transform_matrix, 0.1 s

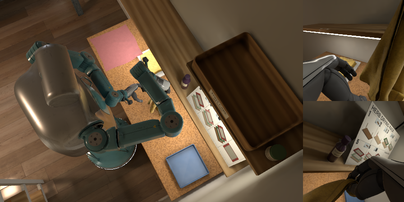R 412 -160 474, 0 0 -100, 60 -80 0, 0, tips 16 45 122, 25 54 125, 4 55 124. L 346 -70 282, 38 -47 -79, -77 -64 1, 52, tips 15 -13 124, 21 -80 125, 4 -80 125. Base. Camera 108 -497 1698, 17 25 -95, 81 -59 -1
right matrix: 0.799 0.602 -0.004 0.412 0.602 -0.799 0.000 -0.160 -0.003 -0.002 -1.000 0.474; gripper: 0.000; thumb: 0.016 0.045 0.122; index: 0.025 0.054 0.125; middle: 0.004 0.055 0.124
left matrix: 0.514 -0.769 0.381 0.346 -0.606 -0.640 -0.472 -0.070 0.607 0.012 -0.795 0.282; gripper: 0.052; thumb: 0.015 -0.013 0.124; index: 0.021 -0.080 0.125; middle: 0.004 -0.080 0.125
base: 0.000 0.000 0.000

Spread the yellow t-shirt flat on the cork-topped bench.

right matrix: 0.799 0.602 -0.003 0.412 0.602 -0.799 0.000 -0.160 -0.003 -0.002 -1.000 0.474; gripper: 0.001; thumb: 0.018 0.065 0.112; index: 0.020 0.037 0.117; middle: 0.005 0.048 0.121
left matrix: 0.576 -0.704 0.416 0.344 -0.568 -0.711 -0.416 -0.077 0.588 0.003 -0.809 0.282; thumb: 0.015 -0.014 0.124; index: 0.021 -0.079 0.125
